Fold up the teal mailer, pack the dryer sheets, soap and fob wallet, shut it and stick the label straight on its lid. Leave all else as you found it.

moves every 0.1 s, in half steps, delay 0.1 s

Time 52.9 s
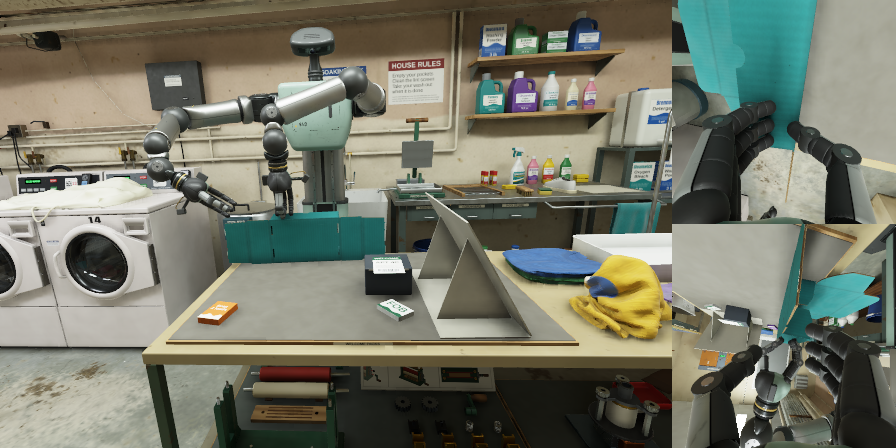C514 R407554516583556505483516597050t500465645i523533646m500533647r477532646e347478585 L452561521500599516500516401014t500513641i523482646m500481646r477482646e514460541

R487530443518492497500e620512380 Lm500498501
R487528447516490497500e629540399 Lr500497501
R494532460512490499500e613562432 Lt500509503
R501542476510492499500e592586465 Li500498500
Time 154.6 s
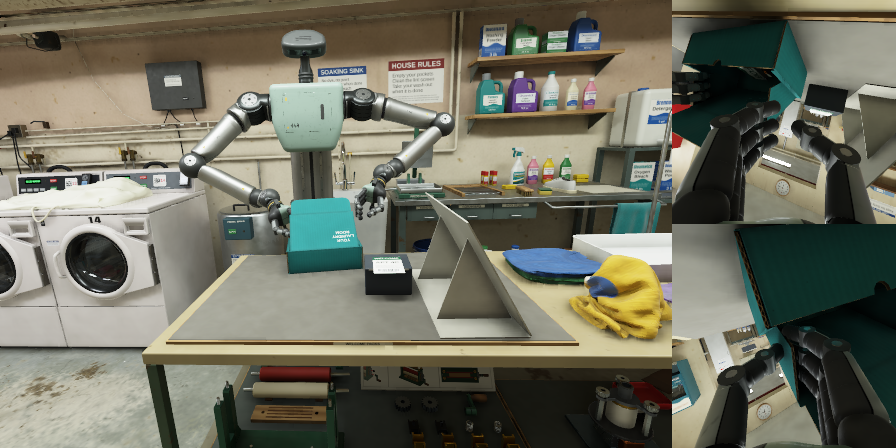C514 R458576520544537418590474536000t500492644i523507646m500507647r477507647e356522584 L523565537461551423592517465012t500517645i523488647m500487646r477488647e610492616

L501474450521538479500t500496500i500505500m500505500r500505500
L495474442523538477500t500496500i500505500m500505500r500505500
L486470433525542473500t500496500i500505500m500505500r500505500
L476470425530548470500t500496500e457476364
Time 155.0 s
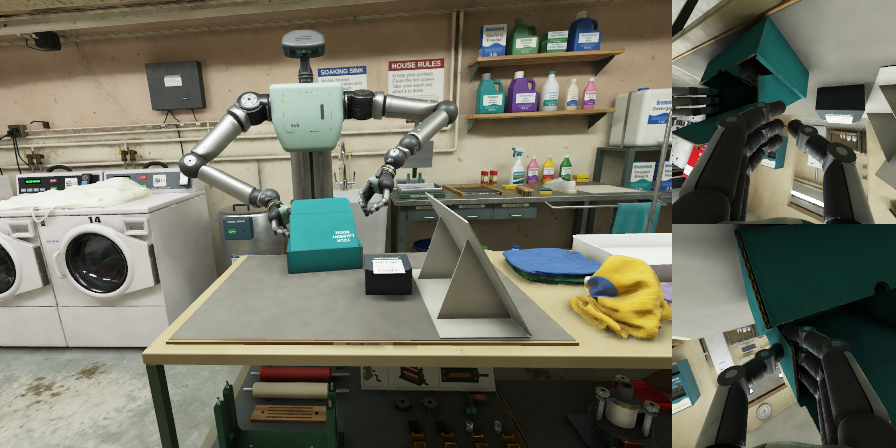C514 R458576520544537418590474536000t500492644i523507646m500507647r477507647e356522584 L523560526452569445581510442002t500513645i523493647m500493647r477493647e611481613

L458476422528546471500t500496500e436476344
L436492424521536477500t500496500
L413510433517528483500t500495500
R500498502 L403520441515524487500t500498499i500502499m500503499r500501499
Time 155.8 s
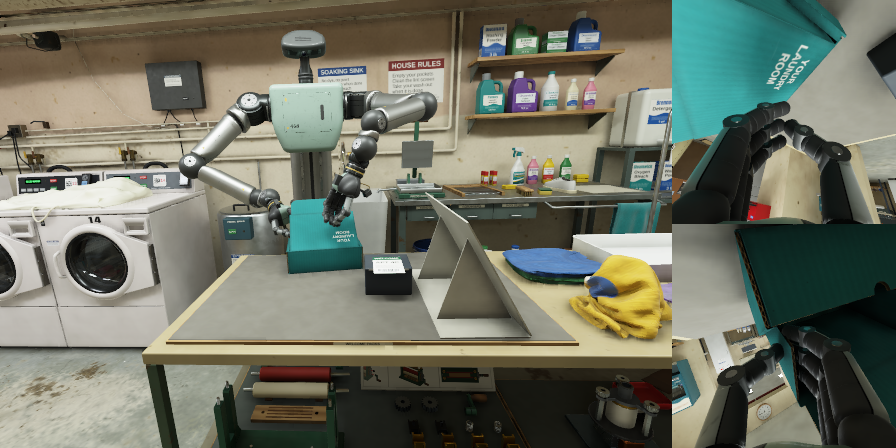C514 R458576520544537418590474536000t500492644i523507646m500507647r477507647e356522584 L492564497458590490549513414000t500509644i523497646m500494647r477498646e574478560

L406532461507514490500
L409536475502508496500
L434530490
L470514500
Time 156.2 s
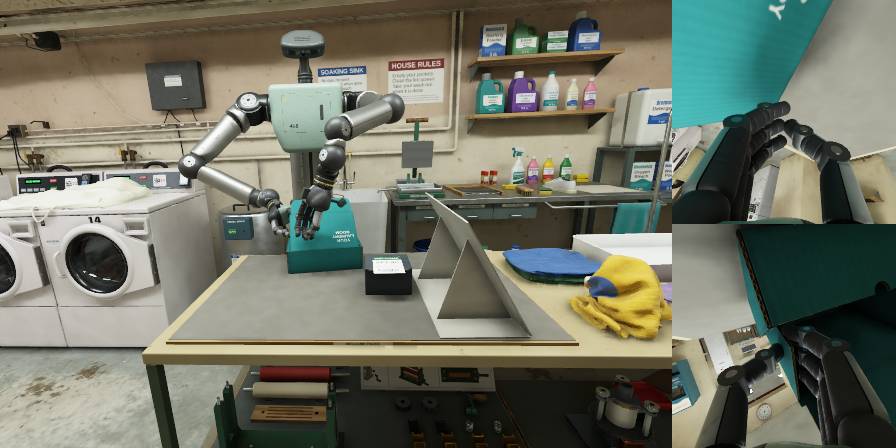C514 R458576520544537418589474536000t500492644i523507646m500507647r477507647e356522584 L471571490463593499541515410000t500509645i523498646m500494647r477498646e544480548

hold
hold
hold
Rt500516493m500485492
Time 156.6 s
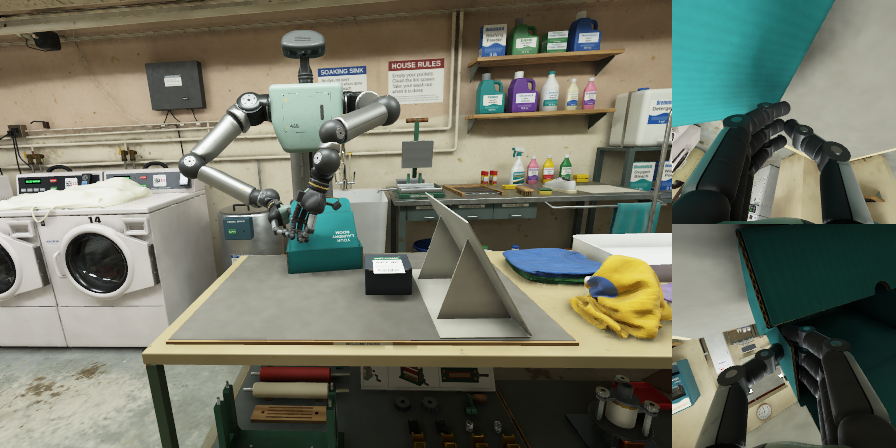C514 R458576520544537418590474536000t500492644i523507646m500507647r477507647e356522584 L470572490463593498541515410000t500509645i523498646m500494647r477498646e540481547

hold
L504498500
hold
hold
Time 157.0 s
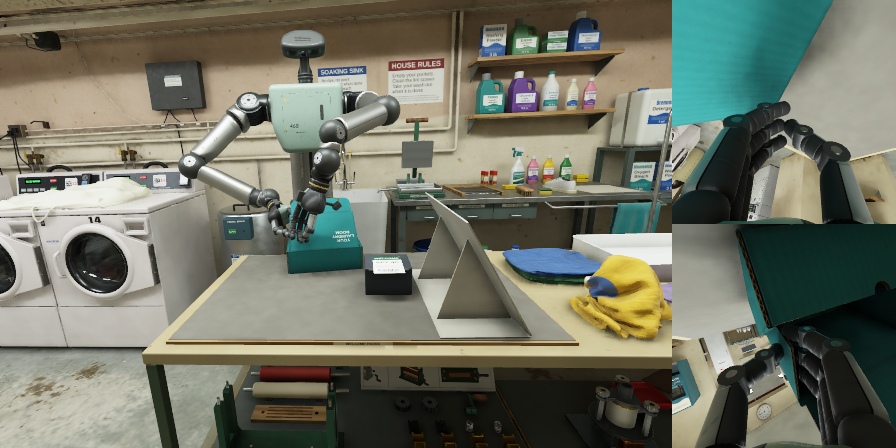C514 R458576520544537418589474536000t500492644i523507646m500507647r477507647e356522584 L470572489463593498541515410000t500509645i523498646m500494647r477498646e540481547

hold
L498514506
L493530510
L493530510
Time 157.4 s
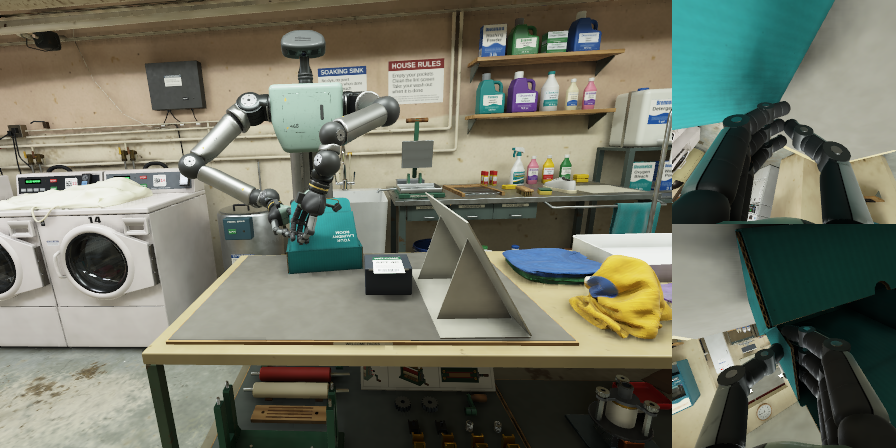C514 R458576520544537418589474536000t500492644i523507646m500507647r477507647e356522584 L470574490463593498541515410000t500509645i523498646m500494647r477498646e540482547

L498522508e490508501
L502516506
Rt500512495i500491496m500489495r500488495 L502516506
Rt500504499i500497499m500496499r500496499 L502514506
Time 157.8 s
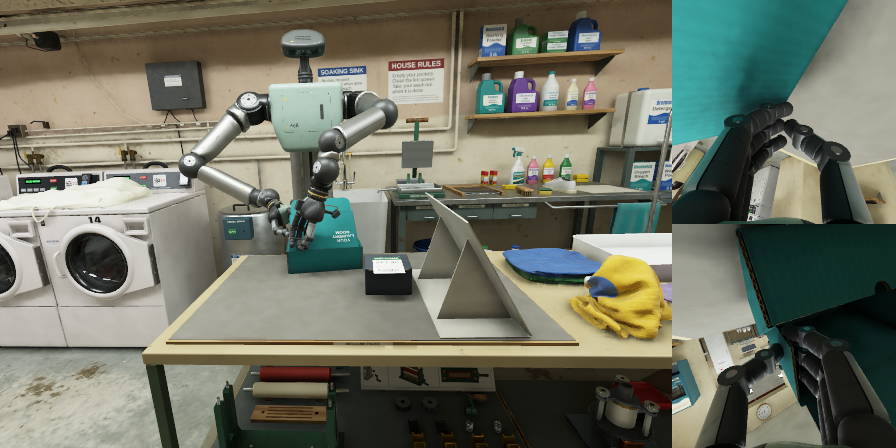C514 R458576520544537418589474536000t500492644i523507646m500507647r477507647e356522584 L469579491463593498541514410000t500509645i523501644m500494647r477498646e539484548

Rt500499500i500501500m500501500r500501500
hold
Ri500501499m500500499r500500499
Rt500499499m500500499r500500499
Rt500497500i500503500m500503500r500502500
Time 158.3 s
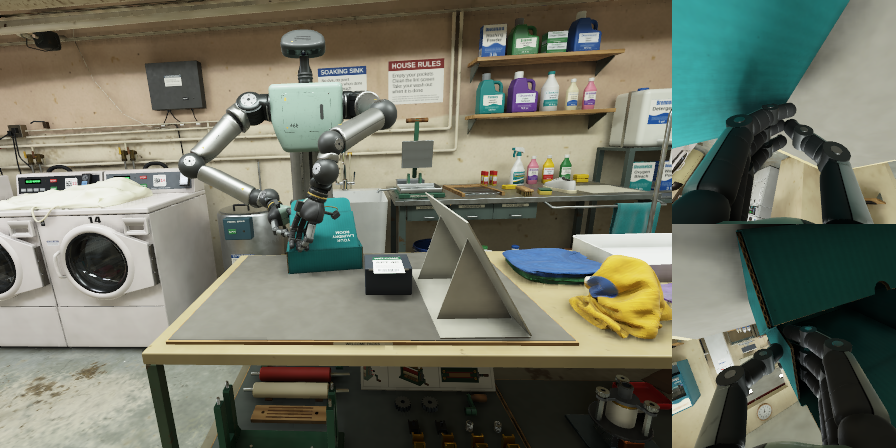C514 R458576520544537418589474536001t500490645i523509646m500509647r477509648e356522584 L469579490463593498541514410000t500509645i523504643m500494647r477498646e538484548

Rt500492500i500507500m500508499r500508499
Rt500487500i500510500m500510499r500510499
Rt500487500i500508500m500508500
Rr500504500
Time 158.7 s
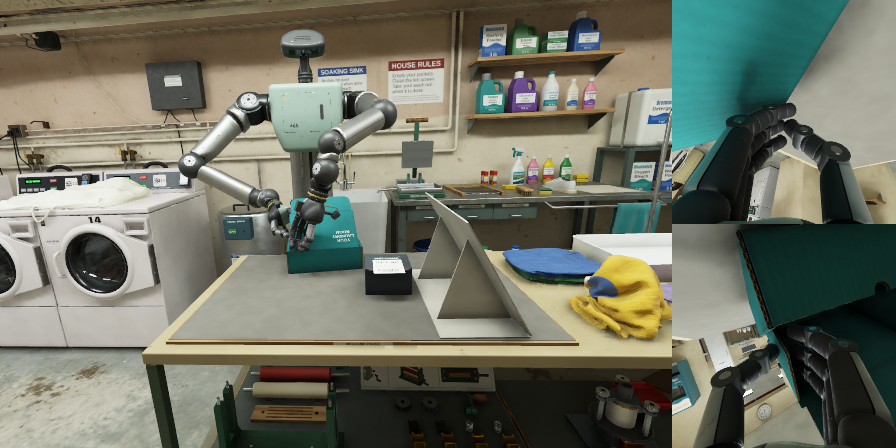C514 R458576520544537418589474536013t500484645i523514646m500515646r477515647e356522584 L469579490463593498541514410000t500509645i523504643m500494647r477498646e538484547

Rt500499500
R502496508t500499500i500504500m500503500r500503500
R498488538t500499500m500504500r500504500
R492478566502498500500
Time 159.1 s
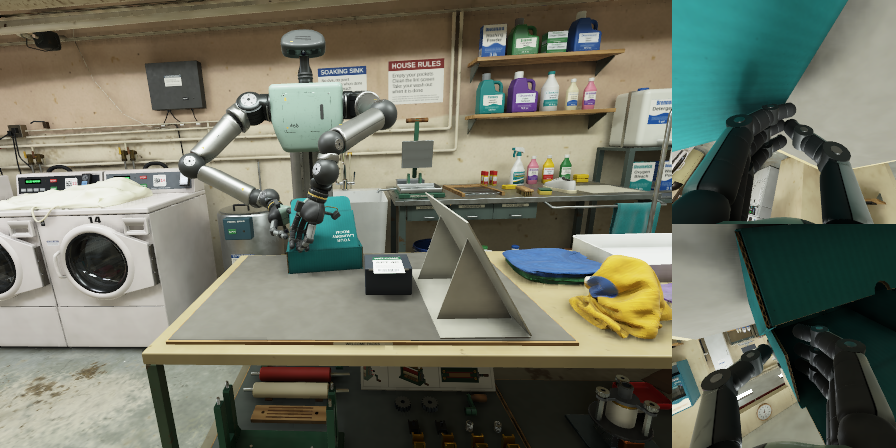C514 R458576520544537418589474537025t500477645i523519646m500519647r477519647e356522584 L469580490463593498541514410000t500509645i523503643m500494647r477498646e538484548

R481474563519496491500
R468474538537494480500
R463478514547490474500
R460484500551488475500e430380498
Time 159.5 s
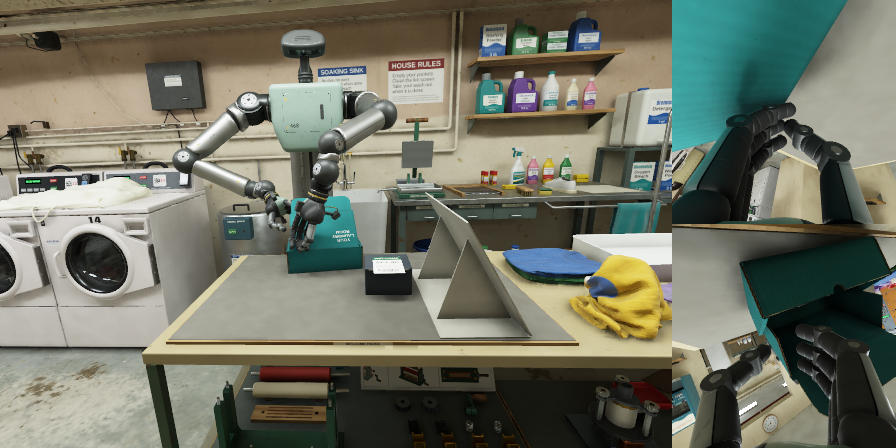C514 R454571532549545425586463535029t500475645i523522646m500523647r477523647e346515589 L469580490463593498541514410000t500509645i523503643m500494647r477498646e538484548

R458484494558488473500e446388501
R460484492566488467500e462406502
R465480488576486464500e480432495
R475474485582484460500e499460478
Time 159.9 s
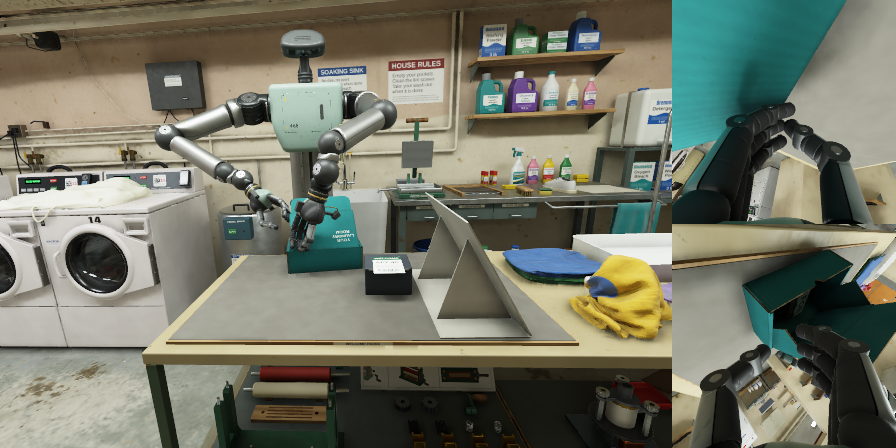C514 R447568532566557452572434520030t500475645i523522646m500523647r477523647e334492590 L469580490463593498541515410000t500509645i523503643m500494647r477498646e538484548

R487468481586482459500
R503464480584482460500
R515462479584484460500
R523462479584484458500
